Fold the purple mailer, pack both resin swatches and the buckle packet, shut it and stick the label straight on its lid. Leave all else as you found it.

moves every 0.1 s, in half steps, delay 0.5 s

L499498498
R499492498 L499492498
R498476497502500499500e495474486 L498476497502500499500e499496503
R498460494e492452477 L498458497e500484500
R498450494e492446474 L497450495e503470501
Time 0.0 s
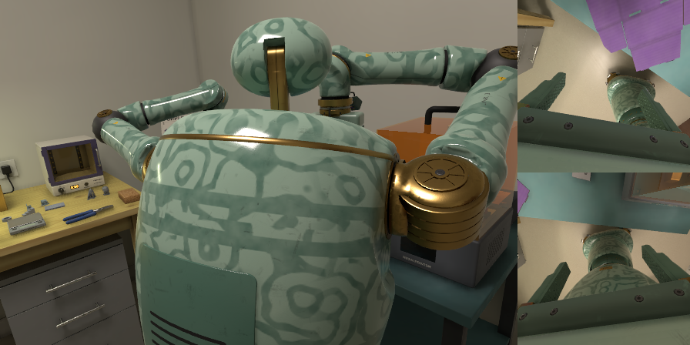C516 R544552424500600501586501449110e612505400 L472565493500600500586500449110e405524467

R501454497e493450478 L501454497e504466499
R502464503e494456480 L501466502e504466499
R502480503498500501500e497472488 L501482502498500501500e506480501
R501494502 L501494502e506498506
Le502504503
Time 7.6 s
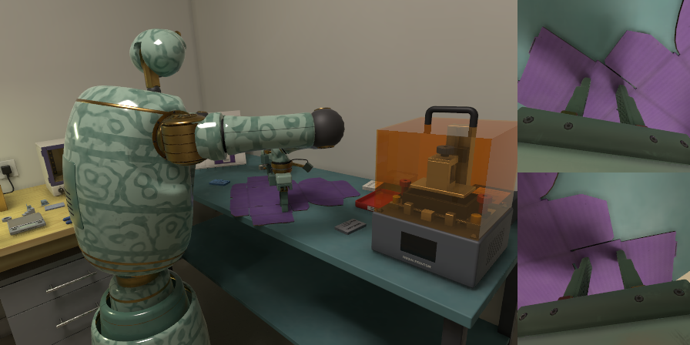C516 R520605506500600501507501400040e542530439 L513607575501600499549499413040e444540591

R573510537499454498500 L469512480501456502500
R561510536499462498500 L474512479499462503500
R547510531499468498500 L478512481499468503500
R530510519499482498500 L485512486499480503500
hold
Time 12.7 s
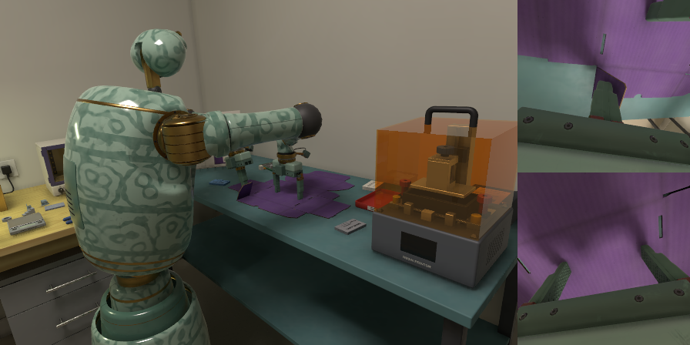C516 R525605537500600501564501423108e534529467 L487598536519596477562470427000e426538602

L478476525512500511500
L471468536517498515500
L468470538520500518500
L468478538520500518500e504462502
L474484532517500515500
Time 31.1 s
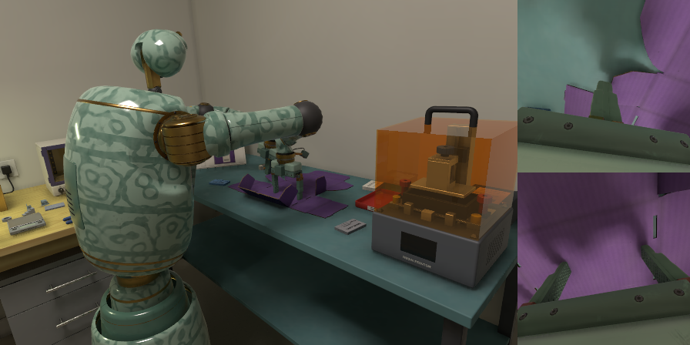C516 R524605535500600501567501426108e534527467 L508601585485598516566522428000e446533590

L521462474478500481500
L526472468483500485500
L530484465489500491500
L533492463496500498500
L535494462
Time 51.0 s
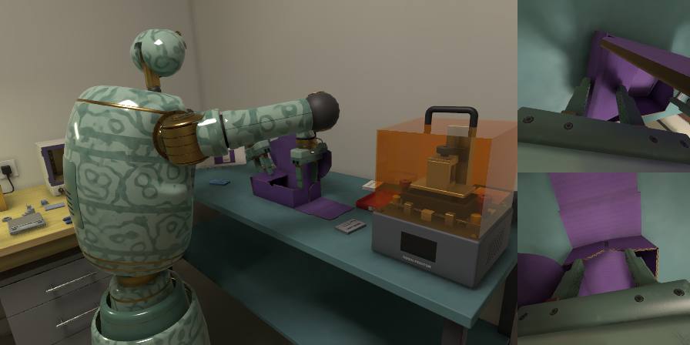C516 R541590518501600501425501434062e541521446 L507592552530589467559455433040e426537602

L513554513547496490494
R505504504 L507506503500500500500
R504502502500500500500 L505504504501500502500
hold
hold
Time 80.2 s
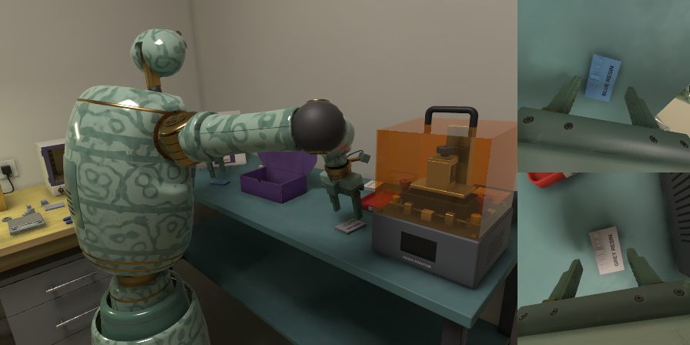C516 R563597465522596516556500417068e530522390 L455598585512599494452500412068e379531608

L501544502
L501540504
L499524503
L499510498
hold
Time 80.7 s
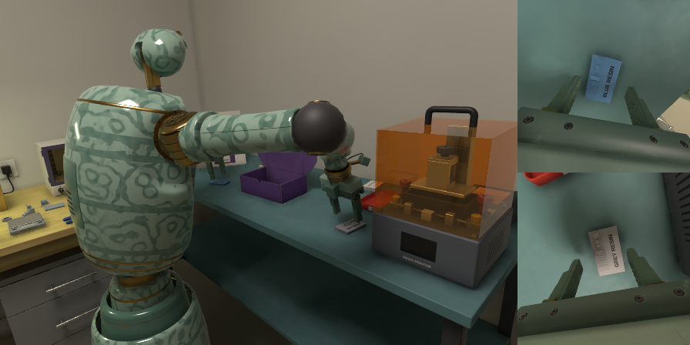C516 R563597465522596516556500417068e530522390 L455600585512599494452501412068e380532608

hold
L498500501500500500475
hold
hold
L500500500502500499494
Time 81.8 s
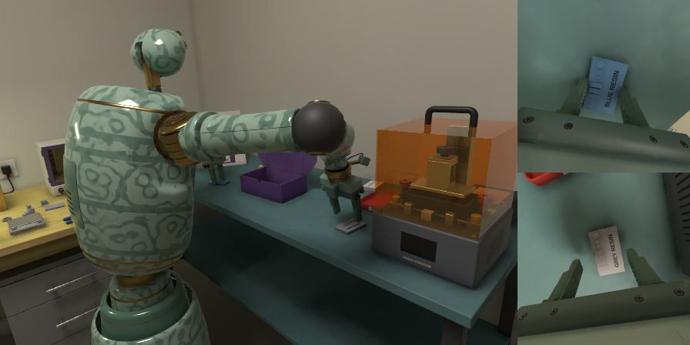C516 R563597465522596516556500417068e530522390 L455606585512599494452501412047e380534608

L509414492499476498500
L519412485500454500500
L544426465500440500500
L568450444499432498500e592460508
L584472431499428498500e625458500
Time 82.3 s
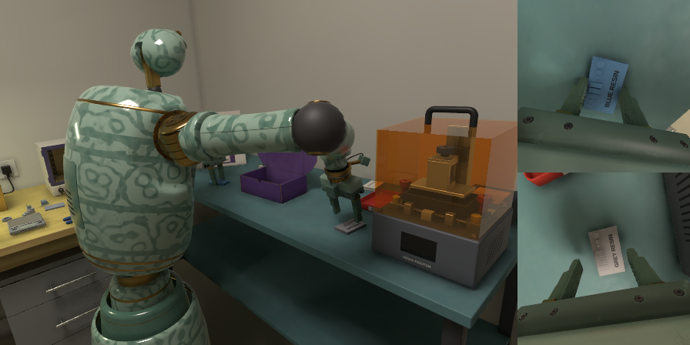C516 R563597465522596515556500417068e530522390 L455602586513599494453501412047e379532607

L589484428501426497500e636458487
L589488428501426497500
L587488429499428496500
L582490432498432497500
L576492437498440497500
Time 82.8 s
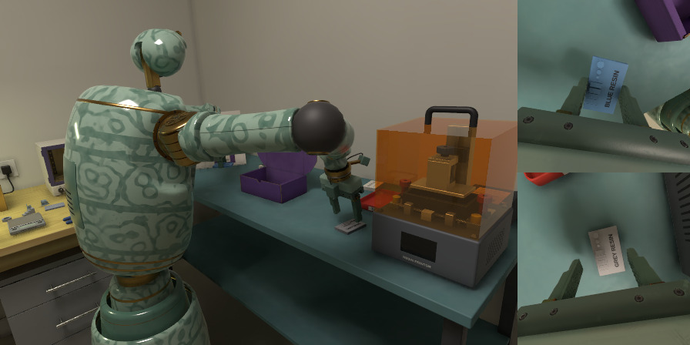C516 R563597465522596515556500417068e530522390 L466585577514599501499501400047e397522609

L568492444499462498500
L557492452499484498500
L534494472
L512498489
hold
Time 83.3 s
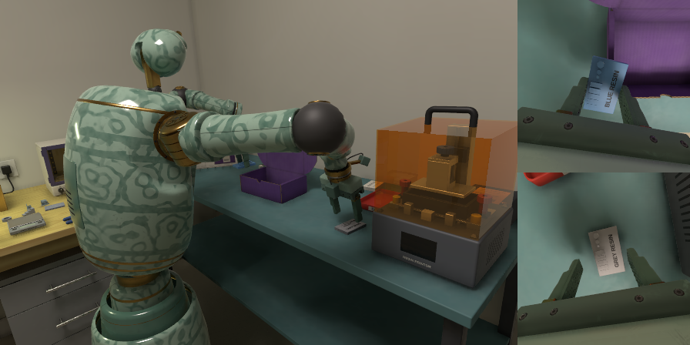C516 R563597465522596515556500417068e530522390 L489582558511599509559501420047e431512598

hold
hold
hold
L498498501
hold
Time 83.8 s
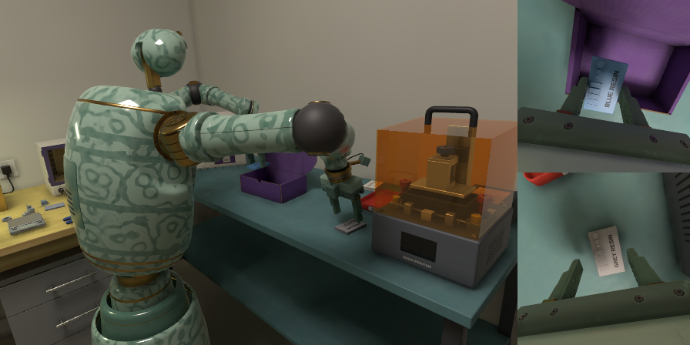C516 R563597465522596515556500417068e530522390 L498581550510599510569500427047e440510592

L498498501
hold
L497498499
hold
R501512497500498500500 L508508509
R504534492 L526526528
R507542493e502524499 L535550537
R504532495e501520497 L530572533502500499500
R501516497500500500475e501514502 L520580523
R499504498 L511580512
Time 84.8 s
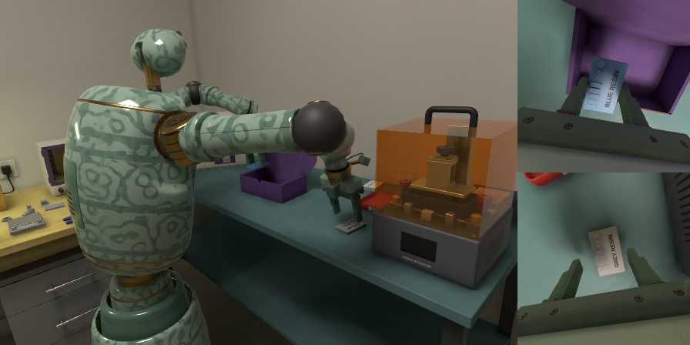C516 R563597465522596516556500417068e530522390 L498581550510599510569500427047e439510592

L502566503
R497500499502500499494 L500544500
L500522500
hold
R500500500 L497500499500500500510
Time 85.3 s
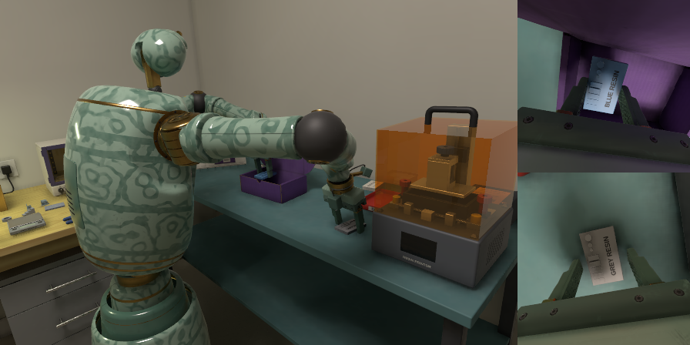C516 R564605464522596516557500418063e531526391 L505595557510599510569500427047e442521592

R500500500500500500500 L497498499500500500509
hold
hold
L499484498
L498456497
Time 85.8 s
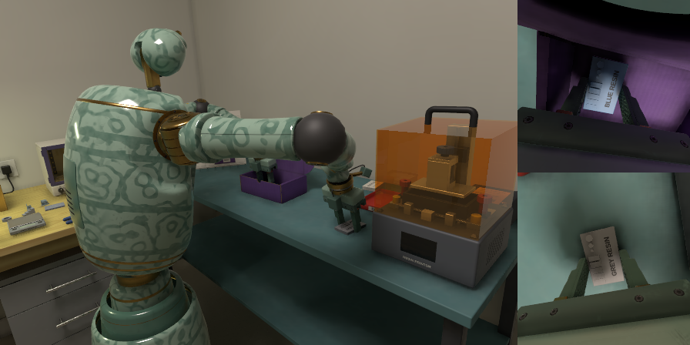C516 R564605464522596516557500418047e530526390 L506606558511599510569500427047e443528592

L498450497
L499470498
hold
L500500500
hold
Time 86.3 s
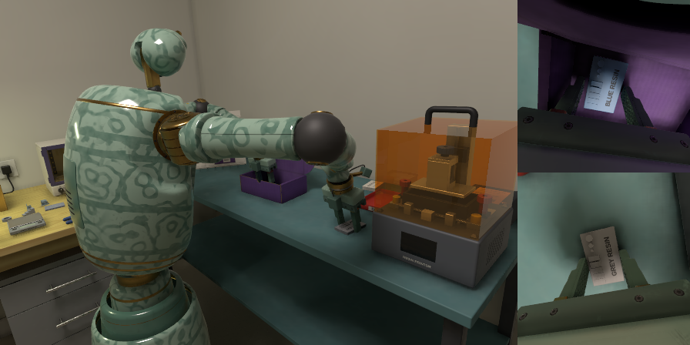C516 R564605464522596516557500418047e530526390 L506604558511599510569500427056e443526592

hold
R500470500 L499462498500504500500
R499440503 L493426497500512500500
R494418509500498500500 L465412495500532500500
R486418519 L432424493499554503500
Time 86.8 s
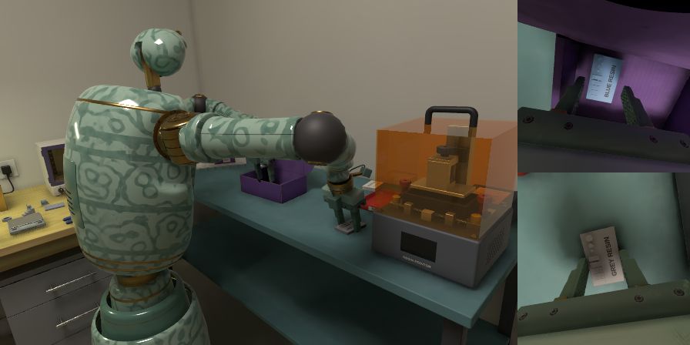C516 R564605464522596516557500418047e530526390 L505598558511599510569500427056e442523592

R470434545500496500500 L399448493499564503500
R451456570500494500500 L379472492501568502500
R440474586500494500500e534468571 L372486490499568503500
R436486594500494500500e535468585 L377490489499564503500
R434492598500494500500 L391490492499546503500
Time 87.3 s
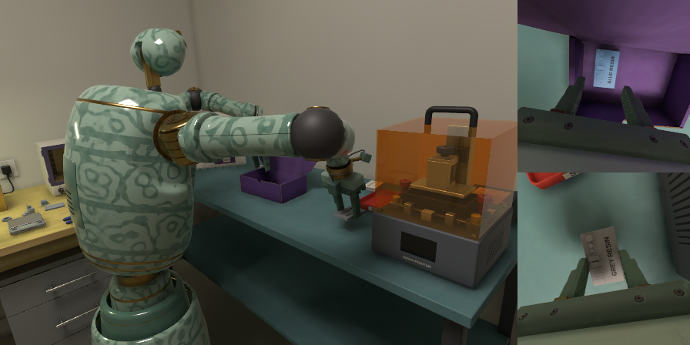C516 R563592465522596516558501418047e529524389 L501584557513599508556500417056e438517594

R431492598500494500500 L408492492499526503500
R431492598500494500500 L443496495499512503500
R432492599502494499500
R435492600503494501500 L497500499
R434492595501494502500
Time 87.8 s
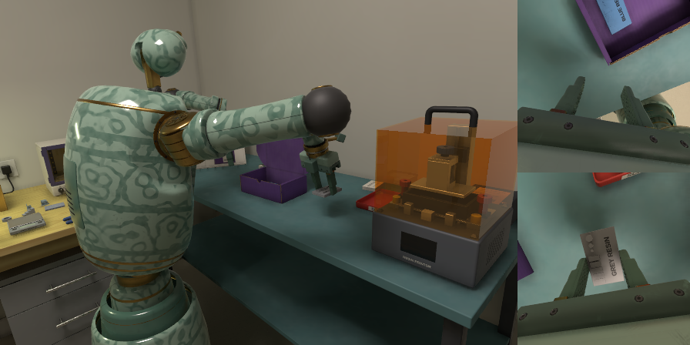C516 R549584485522596517561500421047e535516402 L470578555515599501500501400056e413516605

R436492591500494500500
R440492589502494499500
R443492584
R448492576503496501500
R452494569
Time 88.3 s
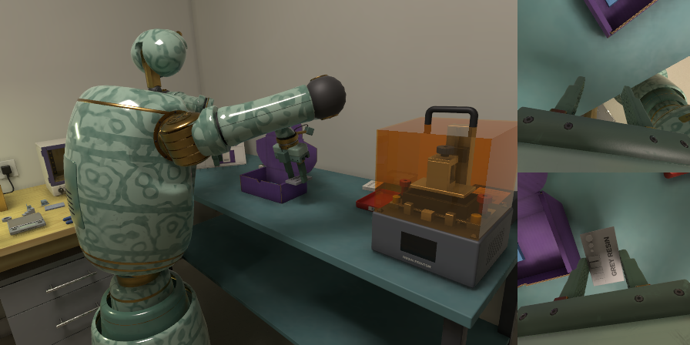C516 R529582514520596518566500425047e540512437 L461577554514599499492501400056e403516607

R460494559
R476496536
hold
hold
hold
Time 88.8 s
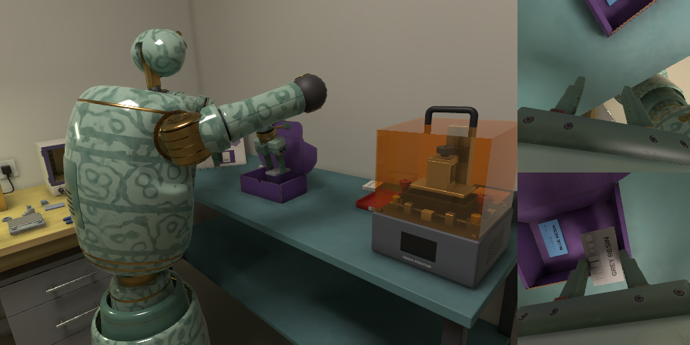C516 R514580534520596519568500427047e535511458 L461577555514599499492501400056e403516607

hold
hold
R520516515
R538536532
R538562535
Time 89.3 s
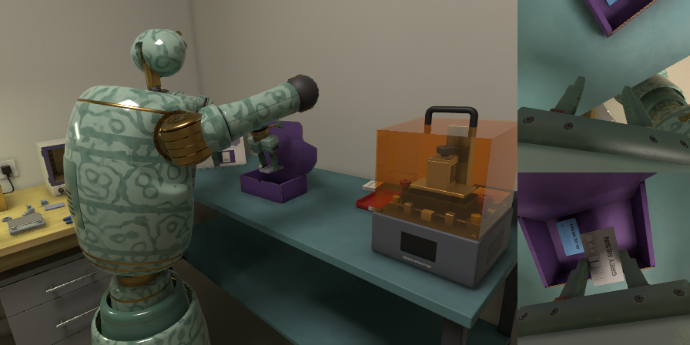C516 R510580540519596519569501427047e532511466 L461577554514599499492500400056e403516607

R528578527
R517580515
R509574506
R503554501
R499534498
R497514499
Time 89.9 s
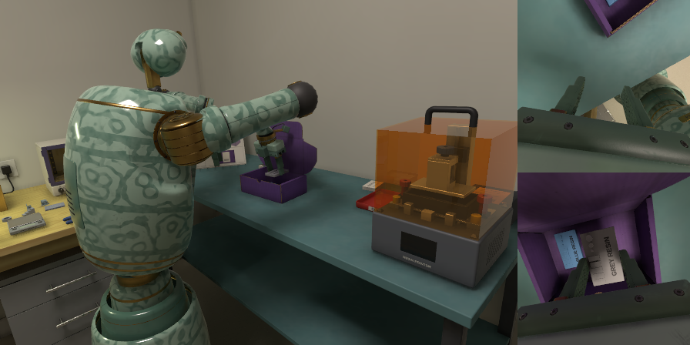C516 R517590546519596519568501427047e531519470 L461577555514599499492500400056e403516607

R497502499499500498510
R499500498499500498509
R500494500
R499470498
R498448497
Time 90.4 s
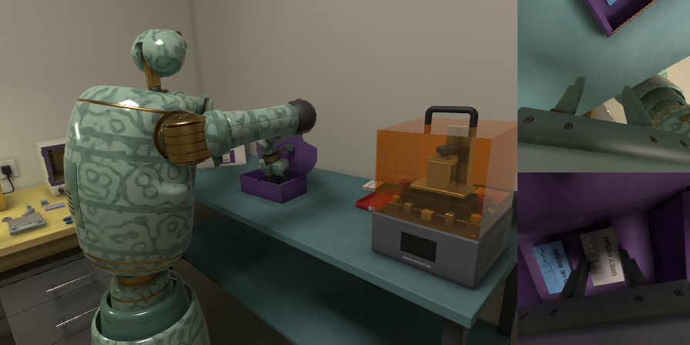C516 R519604548519596519568501427047e531527472 L461577554514599499492500400056e403516607

R496458498
hold
hold
hold
R497468492
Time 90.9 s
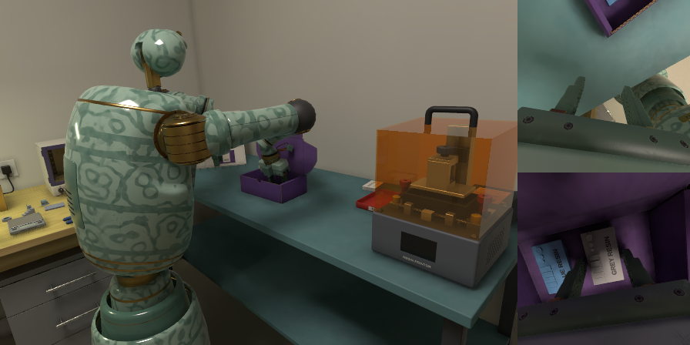C516 R518601547520596519568500427056e531523472 L461577555514599499492500400056e403516607

R494436485
R500420471
R511424459502500499500
R537444441505498497500
R561470425509498492512
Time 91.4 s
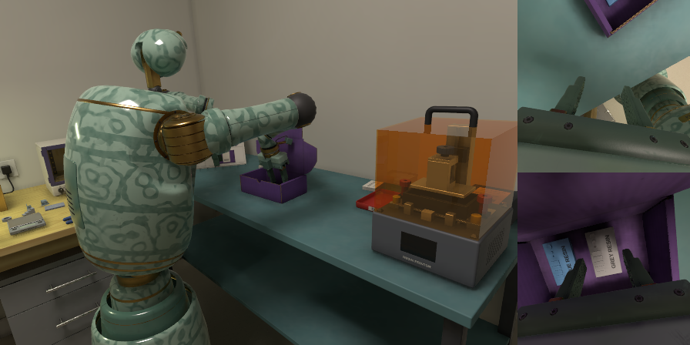C516 R518597547520596519569500427056e531522472 L461577555514599499492500400056e403516607

R577490414512498489500
R584498414511498488500e527512383
R594504425511498488500e518522391
R606510446511496488500
R616516482511496488500
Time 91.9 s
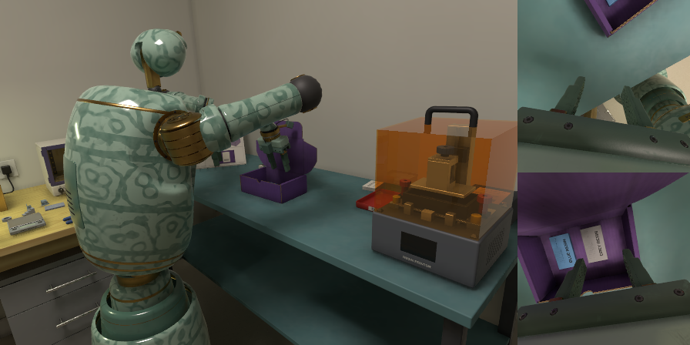C516 R523579536522595522569501428057e536510455 L461577555514599499492500400056e403516607

R623520514511498488500
R622522534513498487500
R618522539513498487500
R612520538513498487500
R608520538513498487500
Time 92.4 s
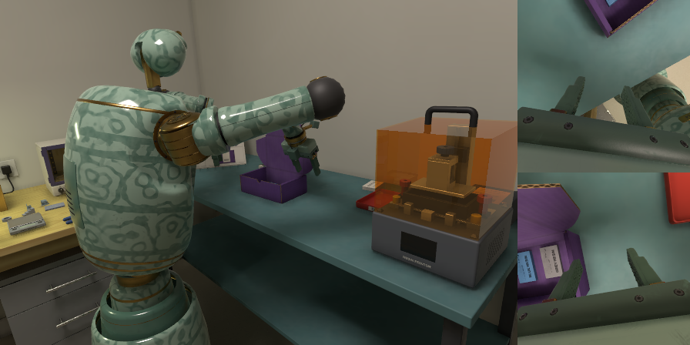C516 R549580519531589533571501430068e541515429 L461577554514599499492500400056e403516607

R599524539511498488500
R586528538508498490500
R565538538
R543544536
R521530524
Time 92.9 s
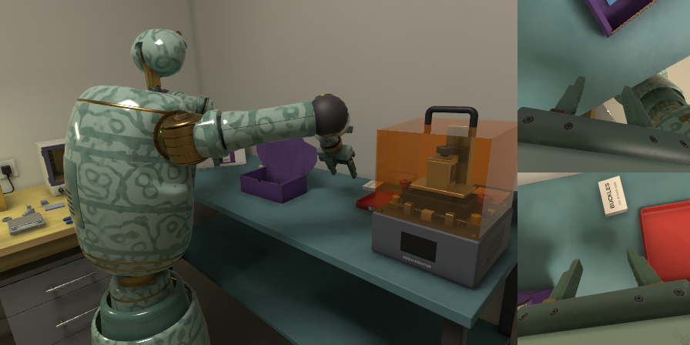C516 R577585526539582542573501431068e542523433 L461577554514599499492501400056e403516607

hold
R498498504502500499500
hold
hold
R498498501 B503500500
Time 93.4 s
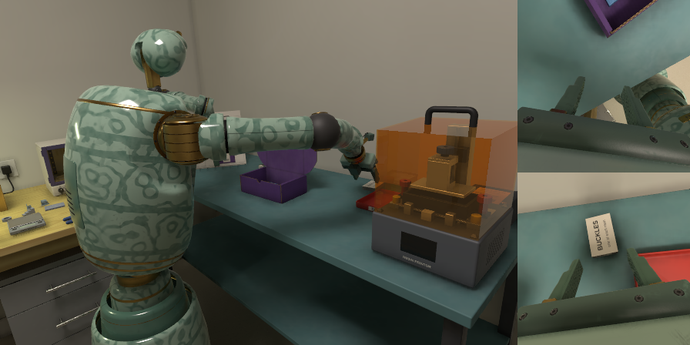C516 R598595535543577547574500432068e540534447 L461577554514599499492501400056e403516607

B507501500
B512501500
B515502500
B517502500
B516502500
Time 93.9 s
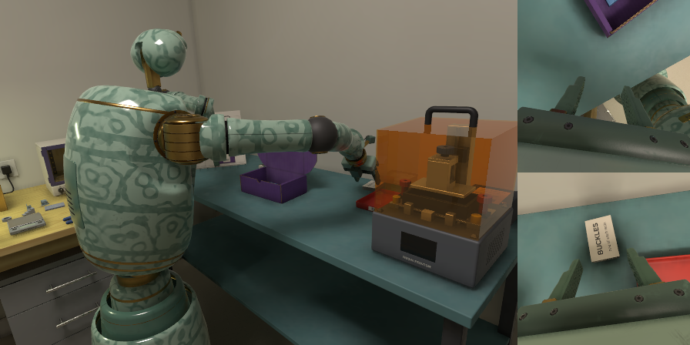C516 R599596537543577547574500432068e540536449 L461577555514599499492500400056e403516608

B514501500
B511501500
B507500500
hold
hold
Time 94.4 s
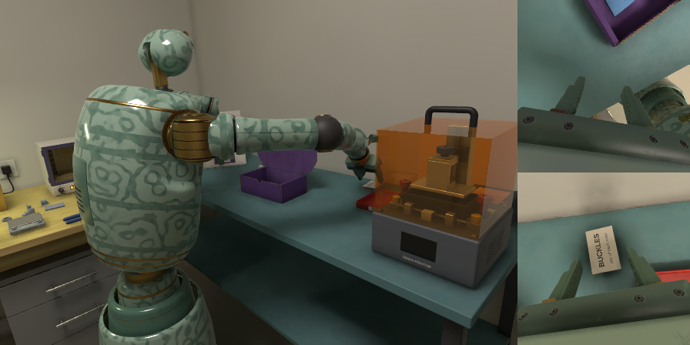C516 R603596541543577547574500432068e545536453 L465577559514599499492500400056e408516612

hold
hold
hold
R498522504500500500503
R497542509
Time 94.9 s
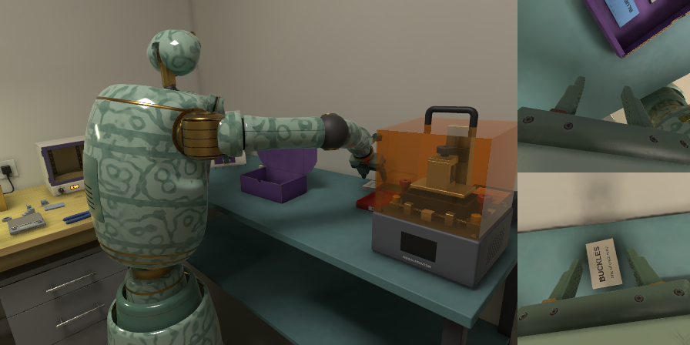C516 R607596544543577547574500432068e549536457 L469577562514599499492500400056e412516615

R497542509
R499524503
hold
R499500498
R499500498499500498475
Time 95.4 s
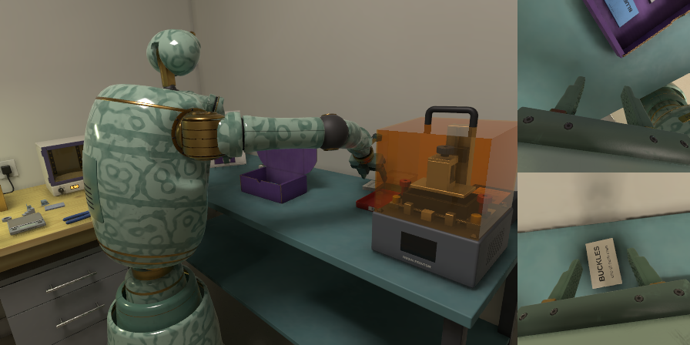C516 R607598544543577547574500432071e548537457 L469577562514599499492500400056e412516615

hold
hold
hold
hold
R502500499500500500496
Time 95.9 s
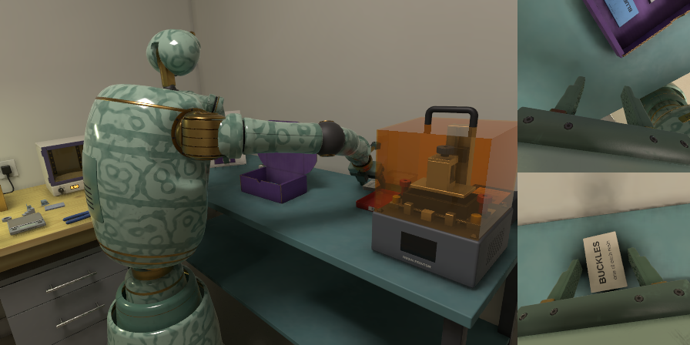C516 R607604545543577547574500432071e547540460 L469577562514599499492500400056e412516615

hold
R500500500
hold
R500494500 L500492500
R500470500 L499462498
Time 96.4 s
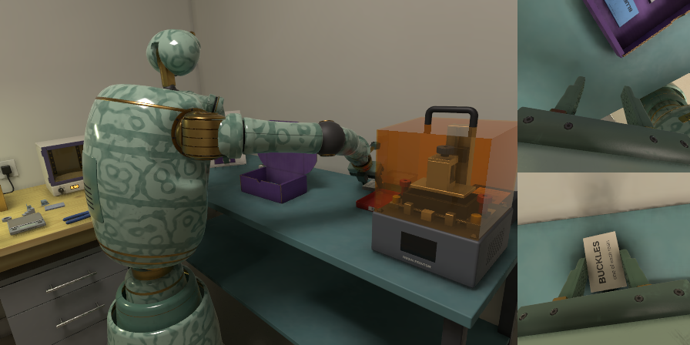C516 R606604545543577547574500432049e547540460 L469577562514599499492500400056e412516615

R497438499 L499428498
R489418491 L499404498
R478420481 L499394498
R454440464 L499398498
R430464446501502502500 L498414497
R415480432 L498448497
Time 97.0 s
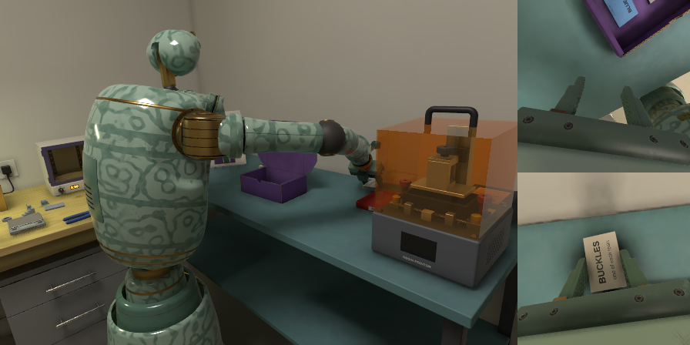C516 R607600545544577547574500432049e548537458 L469572562514599499492500400056e410512614

R409488426499502503500 L499482498500500500500
R404492425
R400494423498502501500 L500500500
R397492420
R396492418501502502500
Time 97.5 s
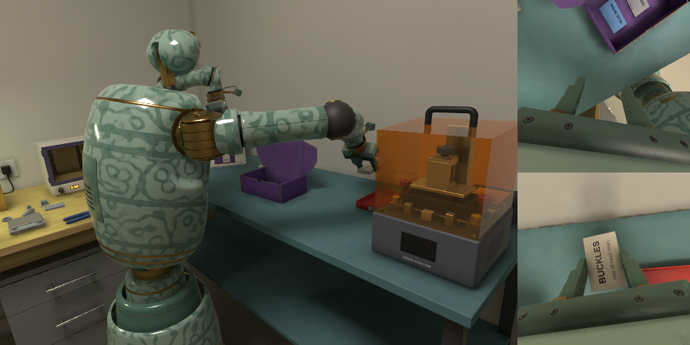C516 R596584536544576547573500432049e551525440 L469547562514599500492501400056e407499610

R393492420501502502500
R392492430498502501500
R389494471498502501500
R387496516498502501500
R397498558498502501500
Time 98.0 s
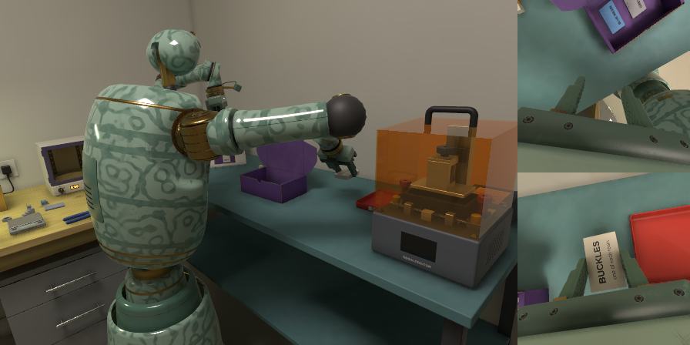C516 R570582516545576546572500431049e547522417 L469547562514599500492501400056e407499610

R410498580
R417498588500502500500
R418498587e491478658
R422498581500502500500e473462649
R427496578e453450638
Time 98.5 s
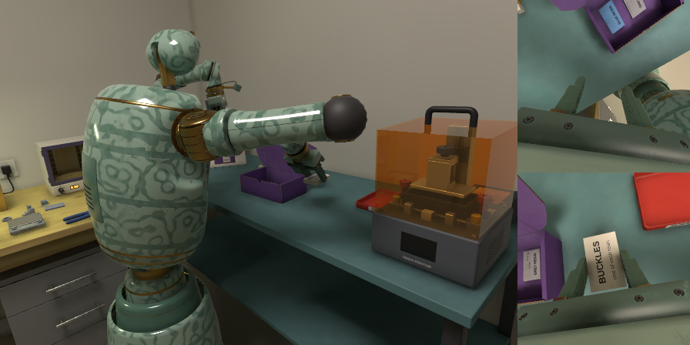C516 R545581506546576546571500429049e547521416 L469546561514599500492501400056e407499610

R431496573e442448621
R437498567e445466597
R443498562e450486580
R449498554e453488566
R468500531502500499500e468488541
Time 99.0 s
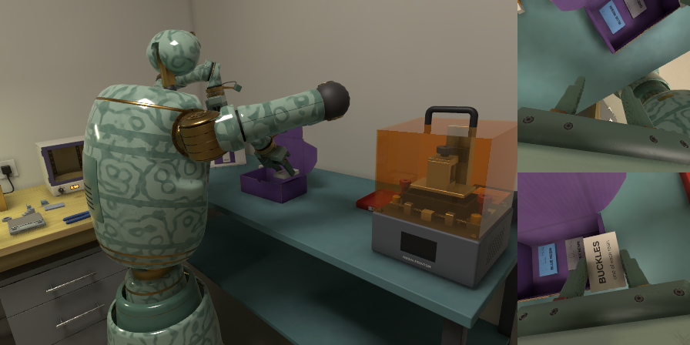C516 R520580530547577544569500427049e544512464 L469547562514599500492501400056e407499610

Re487490513
hold
hold
R500498500
hold
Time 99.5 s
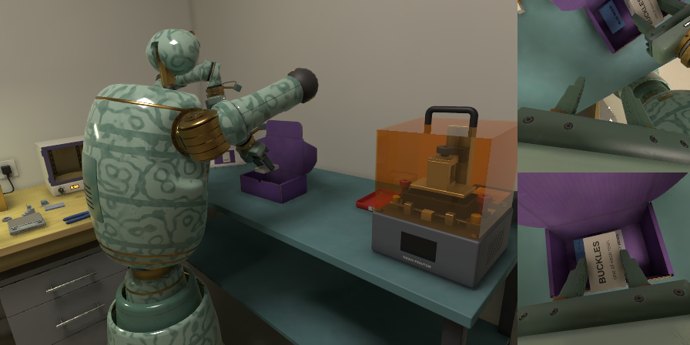C516 R506580546547577544569500427049e533506483 L469547562514599500492501400056e407499610

R508506509
R523520523
R532540534
R535556534
R525564526500500500500
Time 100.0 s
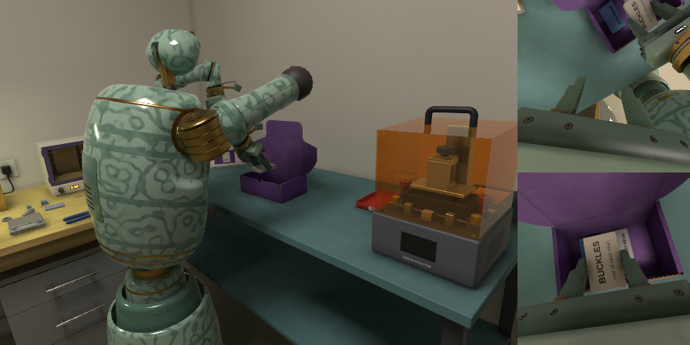C516 R504580547547576544569500427049e531505485 L469547562514599500492501400056e407499610

R513566513
R505556504
R500538500
R499522498
R499508498500502500500
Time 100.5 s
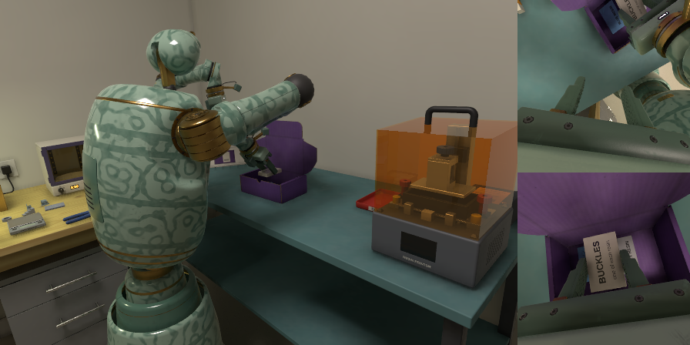C516 R511590554547577544568500427049e532514487 L469547562514599500492501400056e407499610

R499500498500502500510
hold
hold
hold
R499484498
